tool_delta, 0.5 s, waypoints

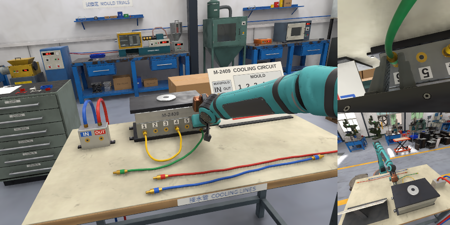R 114 437 927, -12 67 73, -99 0 -16, 14. Camera 1344, -2 36 93, 100 7 0

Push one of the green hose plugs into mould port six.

R494500512499500499486
